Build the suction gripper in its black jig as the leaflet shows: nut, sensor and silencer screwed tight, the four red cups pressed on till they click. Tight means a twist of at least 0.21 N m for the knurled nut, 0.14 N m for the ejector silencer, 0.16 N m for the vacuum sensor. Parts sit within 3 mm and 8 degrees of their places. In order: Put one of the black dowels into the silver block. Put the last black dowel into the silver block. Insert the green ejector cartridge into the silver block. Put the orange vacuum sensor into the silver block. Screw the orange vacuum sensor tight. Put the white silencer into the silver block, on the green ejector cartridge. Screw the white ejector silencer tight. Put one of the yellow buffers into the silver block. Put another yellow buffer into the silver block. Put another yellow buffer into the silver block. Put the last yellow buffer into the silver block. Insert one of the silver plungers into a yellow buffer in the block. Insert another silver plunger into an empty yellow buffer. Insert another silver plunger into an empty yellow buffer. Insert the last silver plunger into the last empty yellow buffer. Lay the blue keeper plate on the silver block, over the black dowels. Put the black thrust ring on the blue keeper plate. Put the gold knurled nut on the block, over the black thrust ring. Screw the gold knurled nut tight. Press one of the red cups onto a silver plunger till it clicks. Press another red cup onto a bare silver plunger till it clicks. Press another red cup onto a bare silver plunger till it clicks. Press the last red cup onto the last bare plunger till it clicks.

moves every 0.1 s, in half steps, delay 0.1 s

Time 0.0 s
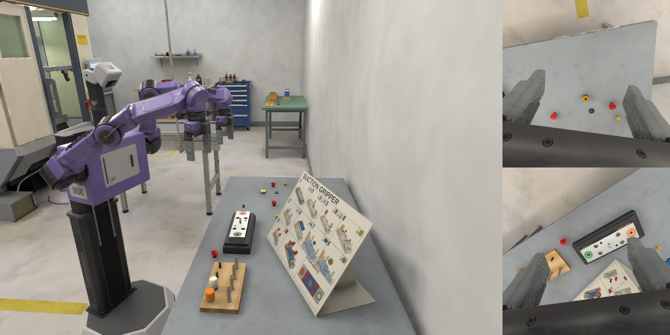C520 R453587532500600500543500590094e375562532 L467604645500600500543500590094e386539623

hold
R500496500e500496500 L500496500
R500484500e500484500 L500484500e500484500
R500468500e500468500 L500468500e500468500
R500452500e502458502 L500452500e500454500
R498438500e509460505 L498440500e498448502
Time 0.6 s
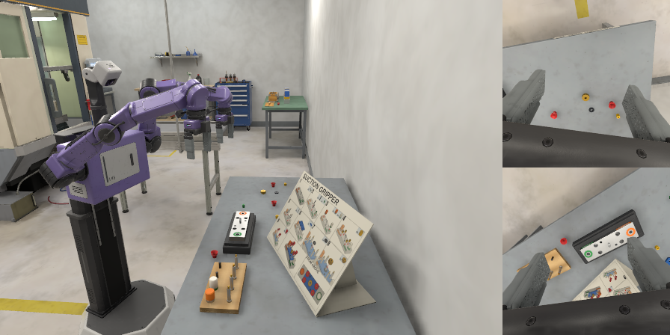C520 R453583532500600500543500590094e375558533 L467600644500600500543500590094e386534623

R500436500e515470506 L498436500e498446502
R500442500e509462503 L500440500e498448502
R500450500e504454501 L500448500e500448500
R500452500e498446500 L500452500e500450500
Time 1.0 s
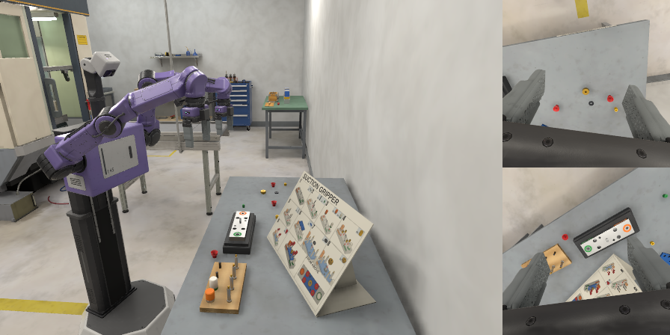C520 R453572532500600500543500590094e377551533 L467589645500600500543500590094e386525623

R500450500e500450500 L500452500e500450500
R500448500e500450500 L500450500e500450500
R500448500e502452500 L500448500e500448500
R500450500e498446500 L500450500e500448500
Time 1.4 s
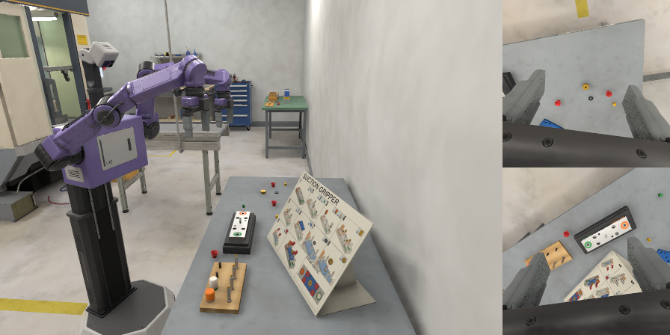C520 R453563532500600500543500590094e377542533 L467580645500600500543500590094e386516623

R500458500e491434495 L500456500e500450498
R500470500e487440494 L500472500e501460496
Re489462496
L498496498
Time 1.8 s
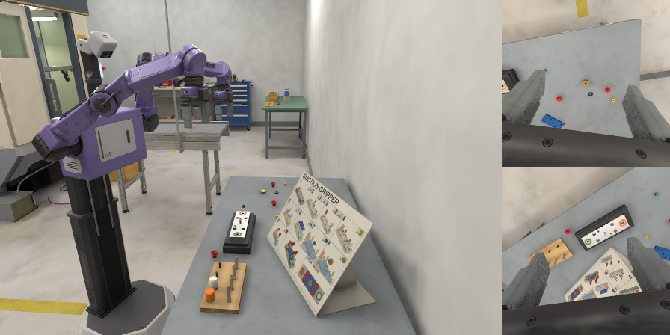C520 R453557532500600500543500590094e375532532 L467574645500600500543500590094e386508623

hold
R500500500
hold
hold
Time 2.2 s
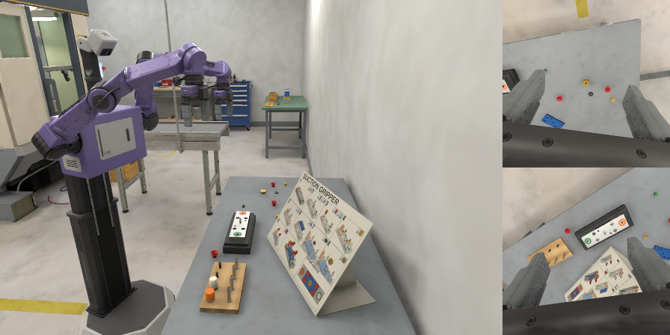C520 R453557532500600500543500590094e375532532 L467573644500600500543500590094e386508623

B502500501
B510500504
L502500500 B523500509
B537500514
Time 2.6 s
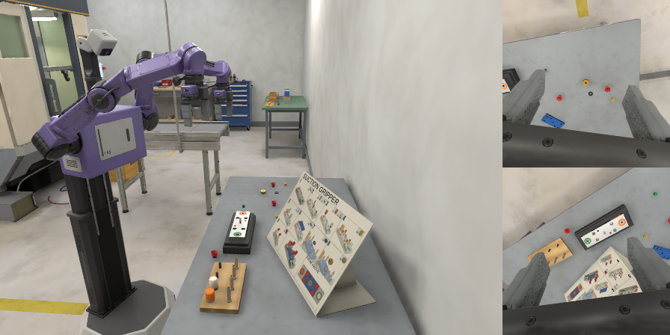C520 R455556532501600500542500591094e379532531 L467573645501600500542500591094e390508621

B548501519
B557501523
R508504499 B563501525
L500500502 B566502525
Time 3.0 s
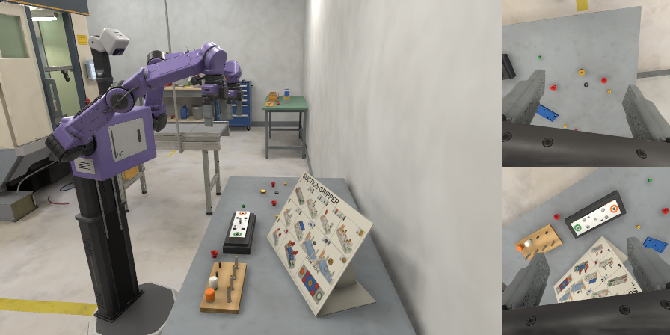C520 R478557530500600500537500593094e403532526 L485573644500600500537500593094e408508616

B567502527
B564502525
L500500502 B559501521
B550501518
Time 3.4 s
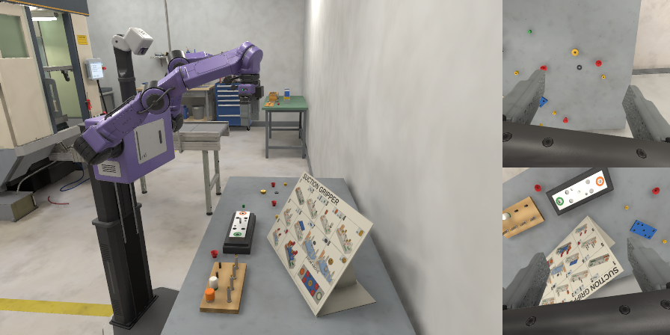C520 R508557532500600500530500595094e433532521 L505573645500600500530500595094e431508612

L496498501 B540501515
B528500511
R488494502 B514500505
hold
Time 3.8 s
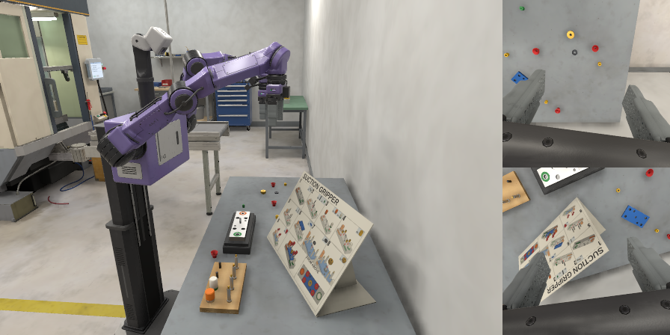C520 R525557532500600500527500596094e446532520 L518574646500600500527500596094e442508610

hold
hold
hold
hold
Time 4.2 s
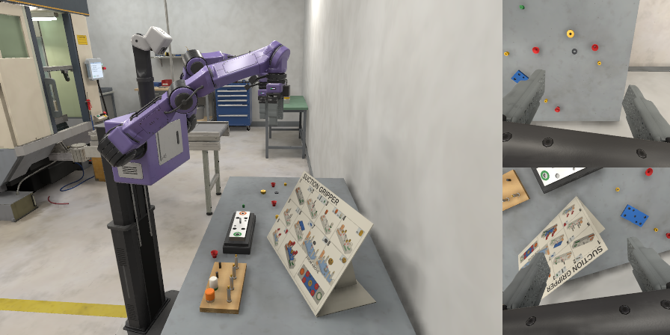C520 R523556533500600500526500596094e446531520 L516573646500600500526500596094e442508610

hold
hold
hold
hold
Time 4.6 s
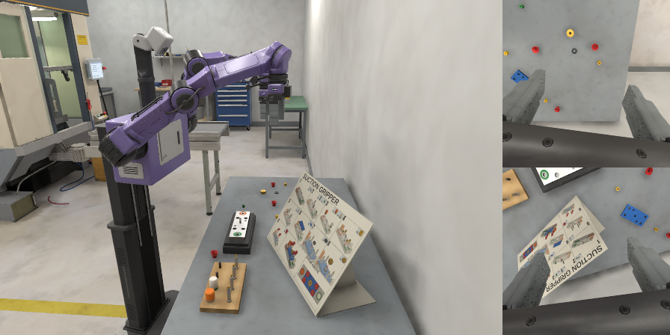C520 R524557533500600500526500596094e446531520 L517573646500600500526500596094e442508610

hold
hold
R494518487500496500460
R482536472500492500460
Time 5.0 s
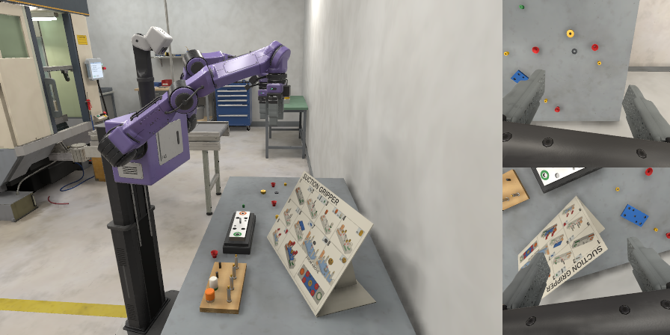C520 R524557533500600500526500596092e445530519 L517573646500600500526500596094e442508610

R464562451500486500460
R452580438500480500474
R447594427500476500500
R446600425500476500500
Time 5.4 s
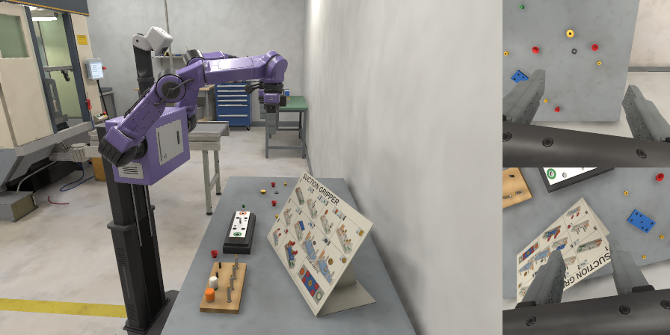C520 R518568524500600500517500598029e434518510 L517573646500600500526500596094e442508611

R446602425500476500500
R447602427500476500500
R445602427500476500500
R444602425500476502500e473502431
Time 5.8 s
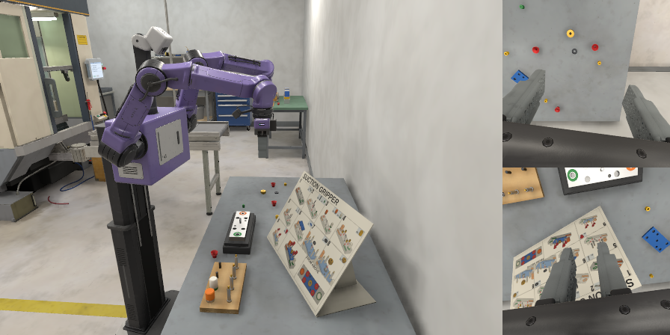C520 R508586511500600500502500600028e426514499 L517573646500600500526500596094e442508611

R444600425500476502500e477508431
R446602425500476500500e480514432
R446602425500476500500e481518438
R447602427500476500500e485522440
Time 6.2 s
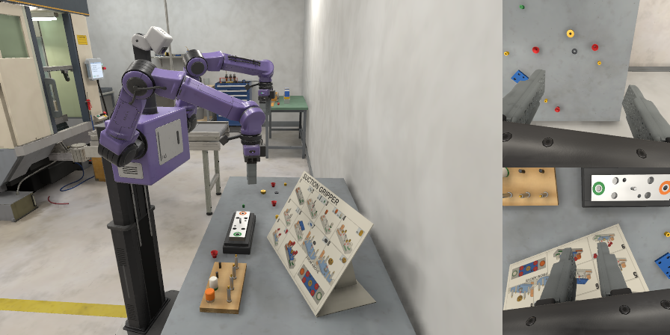C520 R499605498500600500487500599028e422516487 L517573646500600500526500596094e442508611

R447600427500476500500e487526439
R446600425500476500500e489530441
R446602425500476500500e491534441
R446602425498476500500e491538443
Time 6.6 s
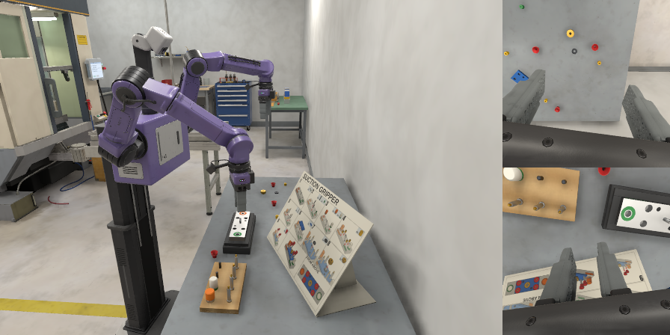C520 R489623484500600501473499596028e420521476 L517573646500600500526500596094e442508611

R446602425498476500500
R446600425498476500500
R449598429500478500500
R452594436500480500500
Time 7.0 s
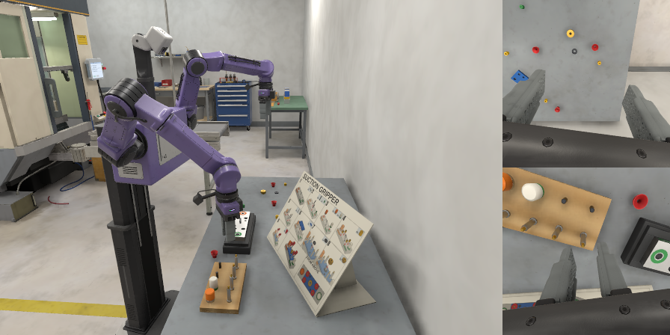C520 R480641471500600500458500591028e419530466 L517573646500600500526500596094e442508611

R465580453500486500500
R479562471498490498500
R492536487
R497516496
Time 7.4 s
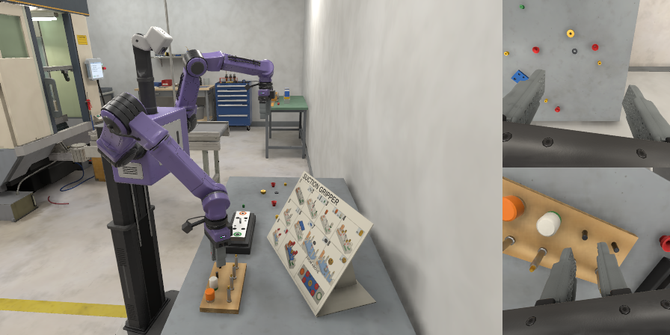C520 R474655463500600500451500587028e420536462 L517573646500600500526500596094e442508610

R500502500500500500500
hold
hold
R498514502
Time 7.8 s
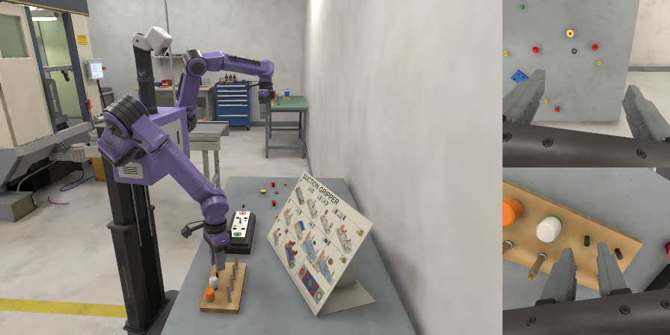C520 R474656463500600500450500587028e420536461 L517573646500600500526500596094e442508610

R499530504
R499538504
R500536502
R500524500
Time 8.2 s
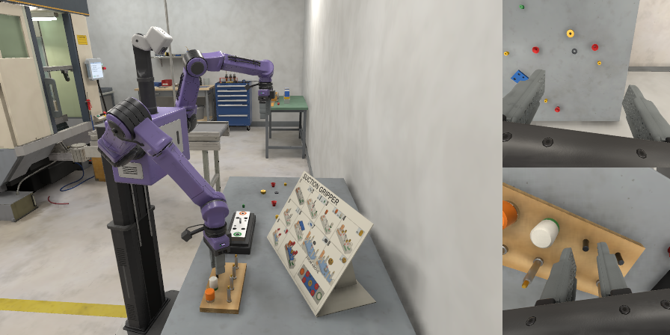C520 R474661463500600500450500587028e423539462 L517573646500600500526500596094e442508610

hold
hold
R500498500500500500472
Re495502495
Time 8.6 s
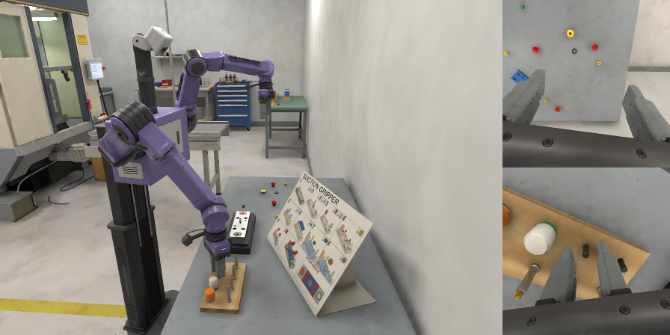C520 R474663463500600500450500587027e424540462 L517573646500600500526500596094e442508610

hold
hold
hold
R500492500
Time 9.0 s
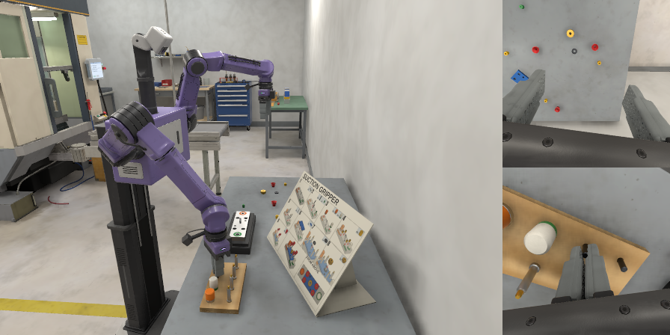C520 R474663463500600500450500587007e424540461 L517573646500600500526500596094e442508610

R500480500
R500458500
R503440504
R510426515
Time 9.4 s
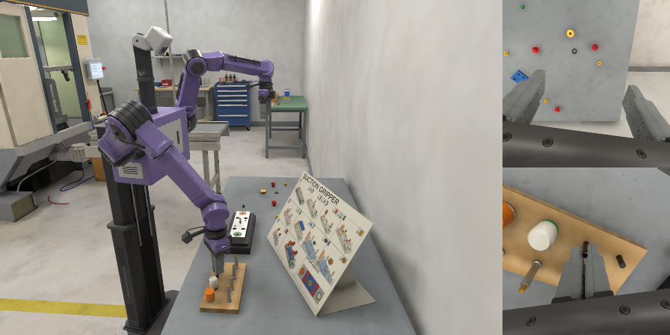C520 R474658463500600500450500587007e421537461 L517573646500600500526500596094e442508610

R523422533500498500500
R543432556500496500500
R558448576500494500500e530482536
R569472593500492502500e551496543
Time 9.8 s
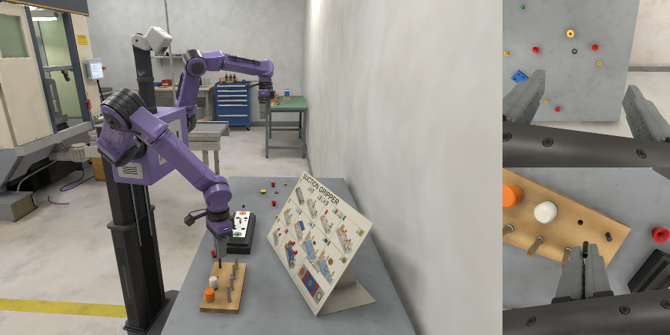C520 R478645470500600500449500586007e421530466 L517573646500600500526500596094e442508610

R572488602500490500500e562504549
R567496609500490500500e565506557
R558498615502492498500
R544498621502492500500
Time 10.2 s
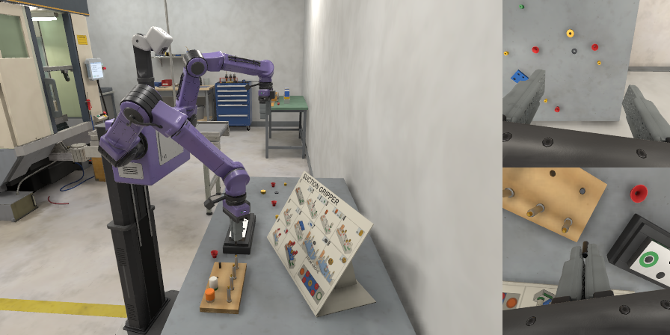C520 R491643488499600499444500583007e432531476 L517573646500600500526500596094e442508610

R533500624502492498500
R517500629500490500500
R507500628500490500500
R497500626500492500500e528496567
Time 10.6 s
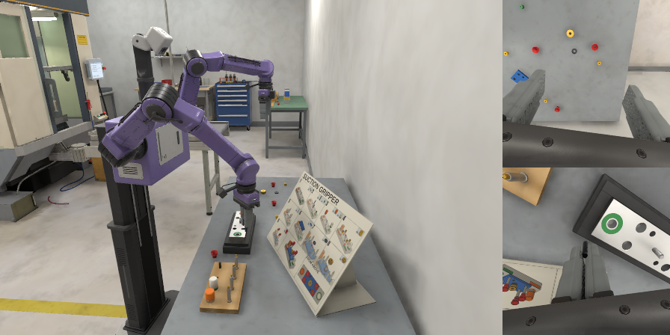C520 R496643510500600500440500580007e440531489 L517573646500600500526500596094e442508610

R492504621502492500500
R489510605502494500500
R490516584502494500500
R494518554
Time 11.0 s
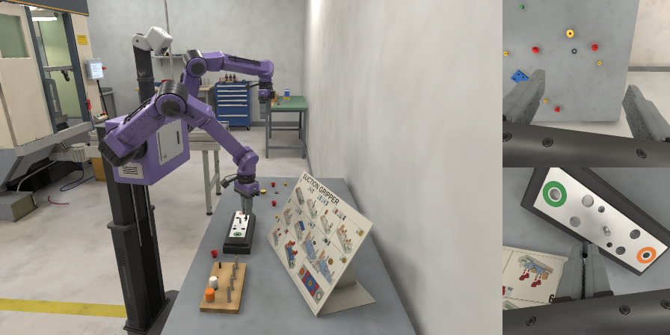C520 R495644530500600500437500577007e444531500 L517573646500600500526500596094e442508610

R496516529
R500510510
hold
R500502500
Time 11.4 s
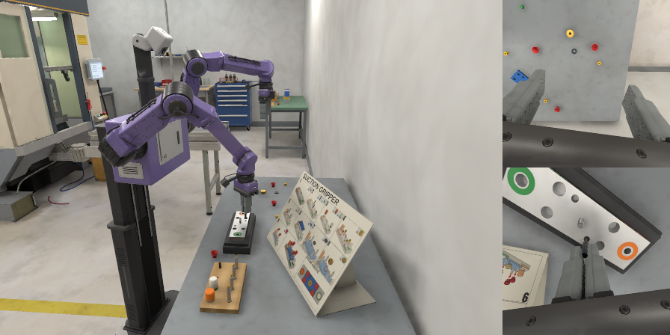C520 R495647536500600500436500577007e446532503 L517573646500600500526500596094e442508610

hold
hold
R498506500
R498514500
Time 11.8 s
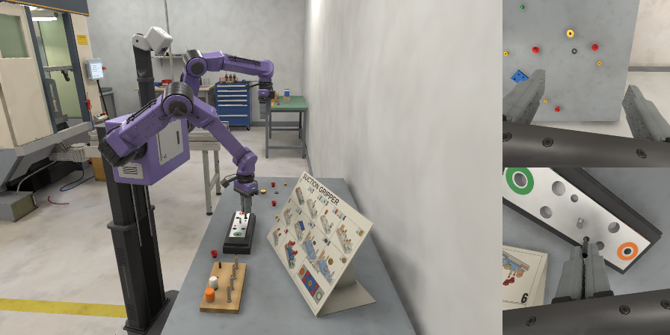C520 R495647536500600500436500577007e446532503 L517573646500600500526500596094e442508610

R498518500
R500518500
R500516500
R500514500
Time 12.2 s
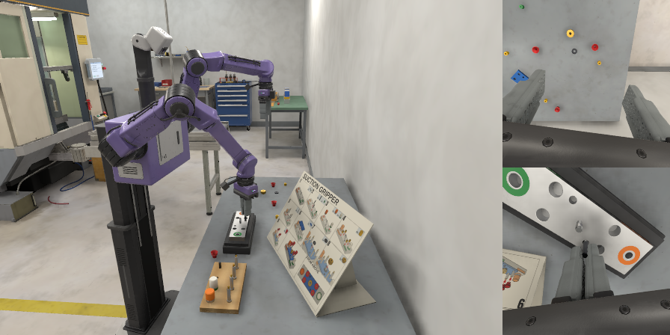C520 R494650536500600500436500577007e447534503 L517573646500600500526500596094e442508610

R500510500
hold
hold
hold
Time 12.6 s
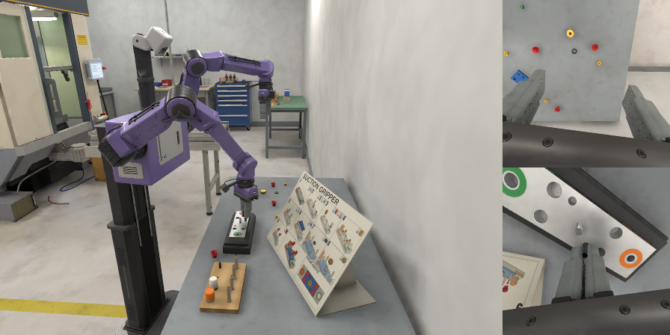C520 R494651536500600500436500577007e448535504 L517573646500600500526500596094e442508610

R500506500
R500512500
R498518500
R500516500500500500510
R500512500500500500509
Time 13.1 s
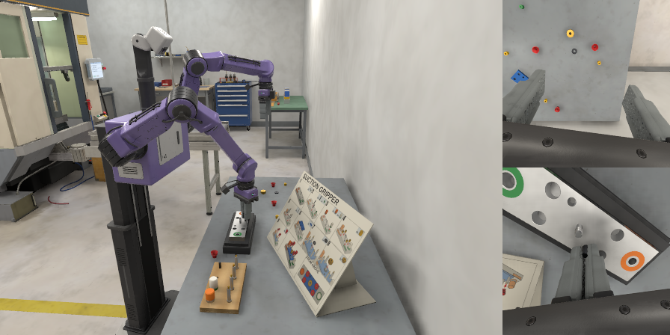C520 R494654536500600500436500577017e449536504 L517573646500600500526500596094e442508610

hold
hold
R498496500
R498480500
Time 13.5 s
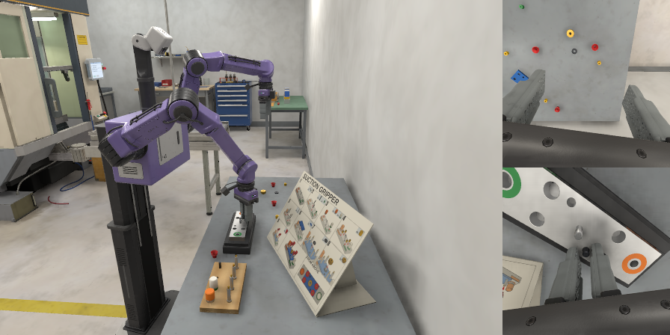C520 R494655536500600500436500577016e449537505 L517573646500600500526500596094e442508610

R497460496500500500512
R493438481
R488430457
R477446427e454462436
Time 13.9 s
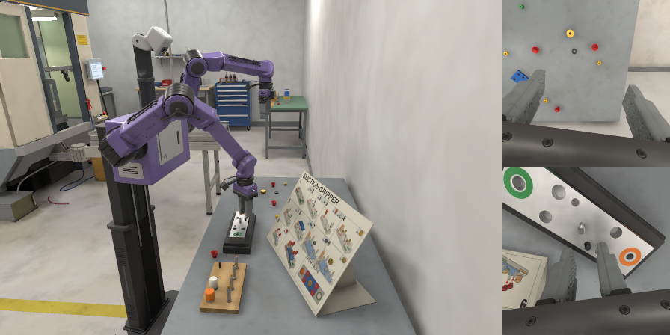C520 R493646533500600500436500577028e444530501 L517573646500600500526500596094e442508611

R467472402
R463492386
R462500382
R462500382
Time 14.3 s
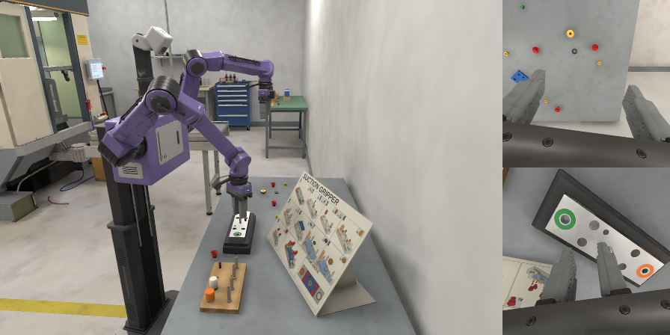C520 R487642515500600500436500577028e436526488 L517573646500600500526500596094e442508611

R460500385
R460500385e443502428
R460502383e441506428
R462508382
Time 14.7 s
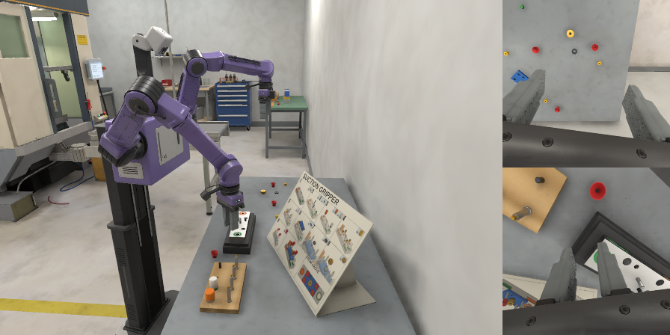C520 R481642494500600501436500577028e426526475 L517573646500600500526500596094e442508611

R463518388
R472542411
R481564438
R489570467
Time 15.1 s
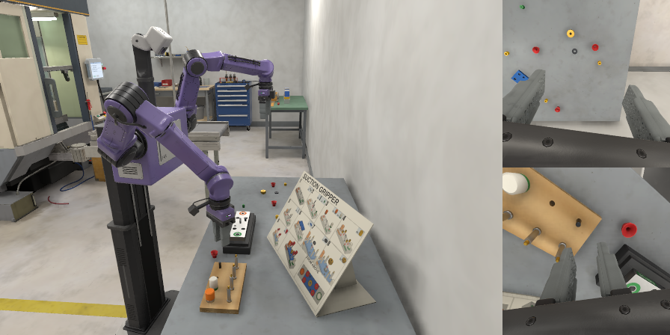C520 R475648478500600501436499577028e421531466 L517573646500600500526500596094e442508611

R496556486
R500532498
hold
R500502500
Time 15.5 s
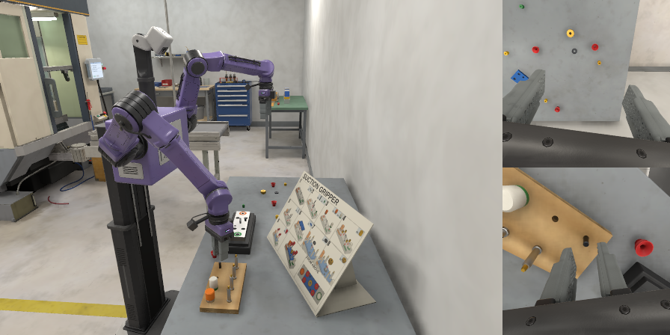C520 R475656476499600500436500577028e425534466 L517573646500600500526500596094e442508610

hold
hold
R500516500e505512495
R500530502
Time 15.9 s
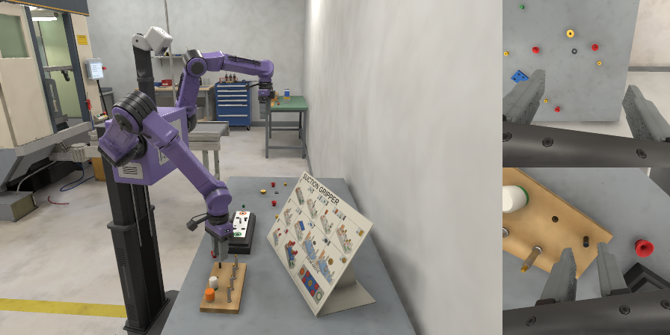C520 R474656476500600500436500577028e425535466 L517573646500600500526500596094e442508610

R500540502
R500536500
R500524500
hold
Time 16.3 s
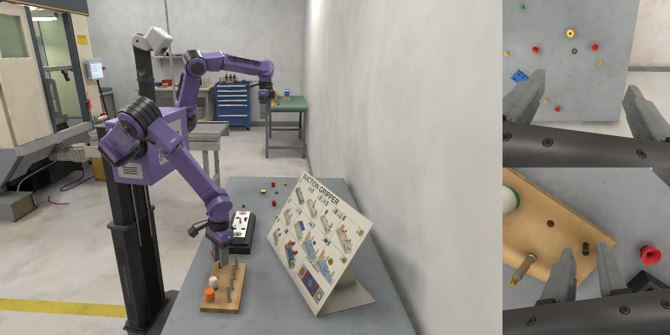C520 R475663476499600500436500577028e428539466 L517573646500600500526500596094e442508610

hold
R500500500500500498472
hold
R500500500
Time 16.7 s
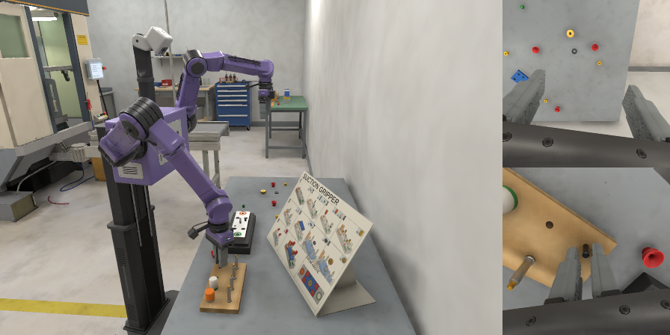C520 R475663476500600500436500577007e429539466 L517573646500600500526500596094e442508610

hold
R500498500
R500490500
R500478500
R501458504
R502442514
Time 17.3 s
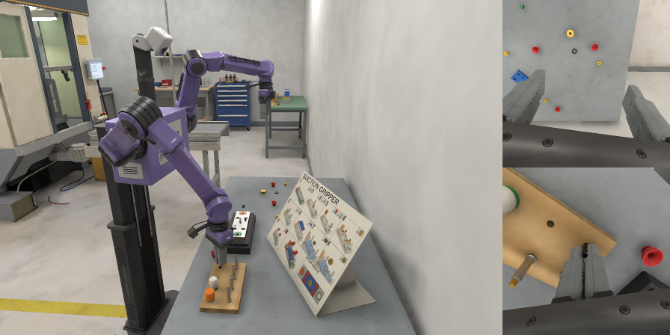C520 R475661476501600500436500577007e427536466 L517573646500600500526500596094e442508611

R505432536
R511434561
R518448590e510466543
R523464614e530474554
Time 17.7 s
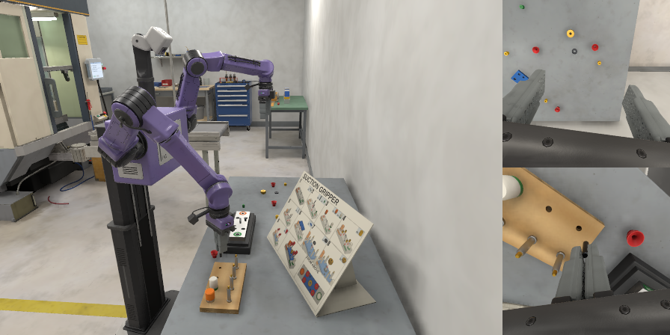C520 R476649483501600500436501577007e424529471 L517573646500600500526500596094e442508610

R525478628
R524484632
R524488630
R523490626
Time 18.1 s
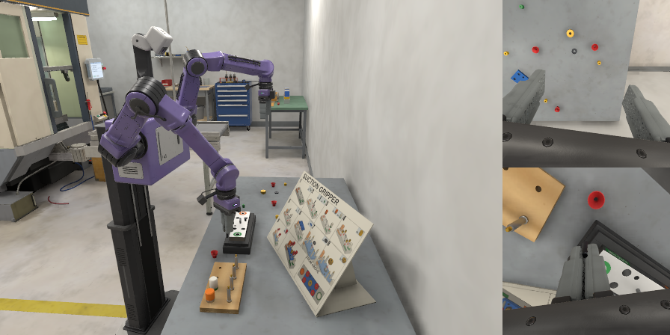C520 R480645505500600499436501577007e432525484 L517573646500600500526500596094e442508610

R521498610
R517506588
R511514557
R507516531
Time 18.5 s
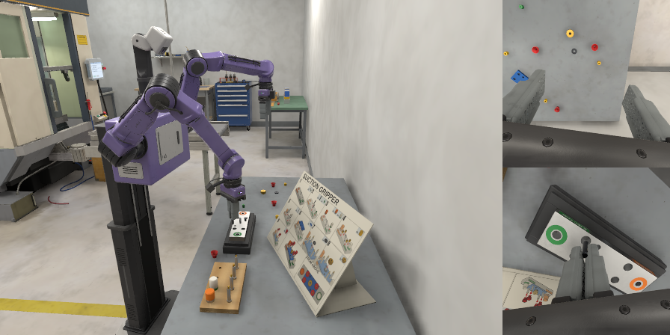C520 R484645524500600499436501577007e439526495 L517573646500600500526500596094e442508610

R504510514
hold
hold
hold
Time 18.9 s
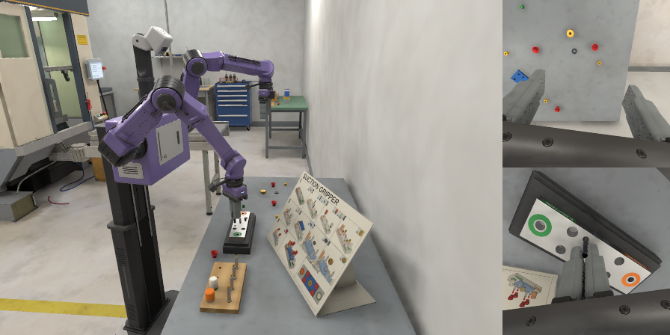C520 R485647526500600500436500577007e440527497 L517573646500600500526500596094e442508610

R498508498
R498514498
R498518498
R500516500e510514497
R500516500e509514495
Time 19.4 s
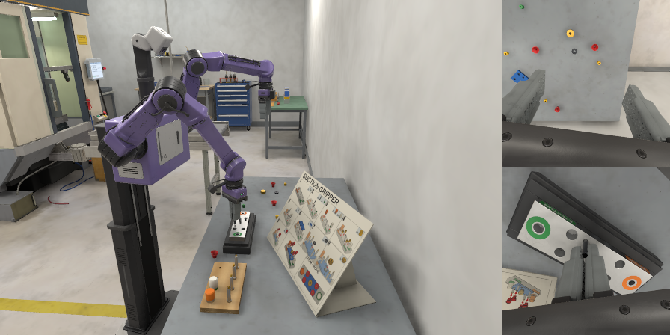C520 R484649526500600500436500577007e441528497 L517573646500600500526500596094e442508610

R500514500e508512497
R500510500e506506501
Re503502504
hold
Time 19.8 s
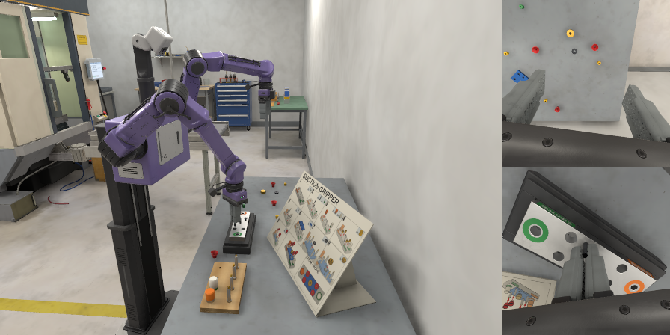C520 R484651526500600500436500577007e442530497 L517573646500600500526500596094e442508610

hold
hold
R500506498
R500512498
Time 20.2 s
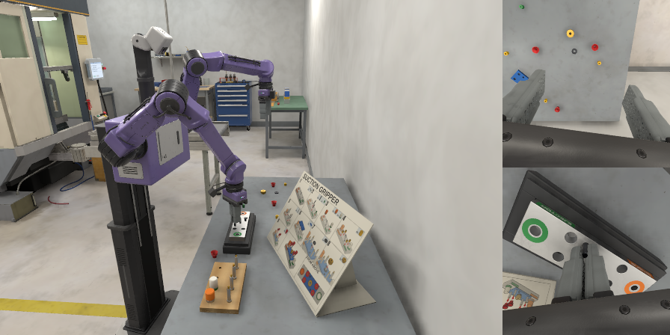C520 R484652526500600500436500577007e442530497 L517573646500600500526500596094e442508610

R500518500
R500518500500500500510
R500512500500500500509
hold
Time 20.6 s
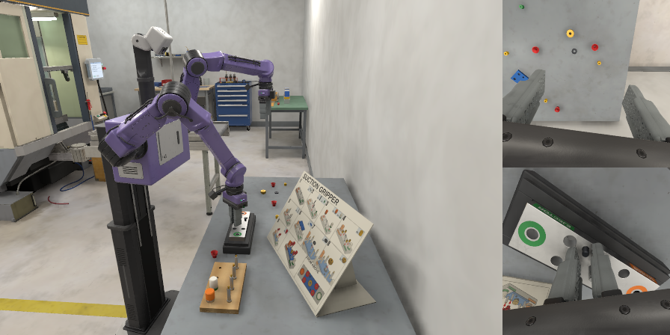C520 R484655526500600500436500577016e444532498 L517573646500600500526500596094e442508610

hold
R498496500
R498480500
R499460494500498500531
R495450466500492500500
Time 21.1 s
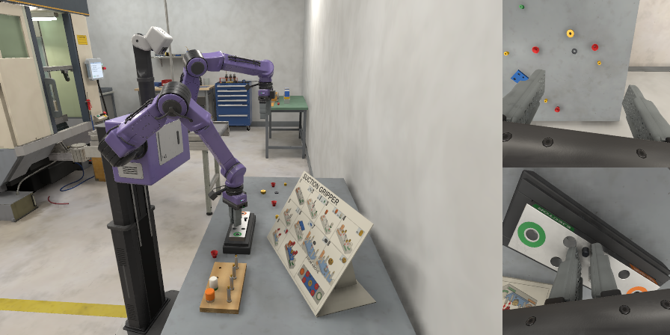C520 R484653526500600500436500577018e442530497 L517573646500600500526500596094e442508610

R490454433500482500500
R483472399500474502500
R480490382500470502500
R481502373500470502500e449516404
